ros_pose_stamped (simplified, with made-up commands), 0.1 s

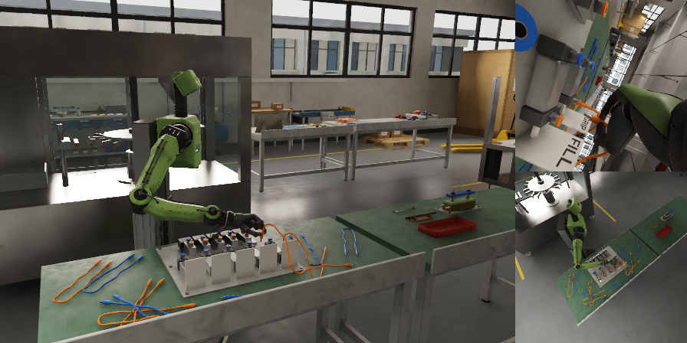R 510 -383 990, 86 -44 -27, 46 89 1, 0, tips 18 36 107, 20 55 109, 7 46 62, -10 44 55. Base. Camera 711 -1906 1629, -14 96 -24, 99 15 1
pose: {position: {x: 0.5104, y: -0.3829, z: 0.9903}, orientation: {x: 0.193, y: 0.773, z: -0.138, w: 0.588}}
gripper: {position: 0.0000}
thumb: {thumb_x: 0.0177, thumb_y: 0.0357, thumb_z: 0.1068}
index: {index_x: 0.0197, index_y: 0.0554, index_z: 0.1089}
middle: {middle_x: 0.0067, middle_y: 0.0458, middle_z: 0.0619}
ring: {ring_x: -0.0100, ring_y: 0.0438, ring_z: 0.0553}
base: {forward: 0.0000, left: 0.0000, turn_left: 0.000}

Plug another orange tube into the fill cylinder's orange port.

pose: {position: {x: 0.5135, y: -0.3977, z: 0.9791}, orientation: {x: 0.178, y: 0.759, z: -0.130, w: 0.612}}
thumb: {thumb_x: 0.0186, thumb_y: 0.0493, thumb_z: 0.0996}
index: {index_x: 0.0215, index_y: 0.0395, index_z: 0.0977}
middle: {middle_x: 0.0067, middle_y: 0.0458, middle_z: 0.0620}
ring: {ring_x: -0.0100, ring_y: 0.0434, ring_z: 0.0547}
base: {forward: 0.0001, left: 0.0000, turn_left: 0.001}
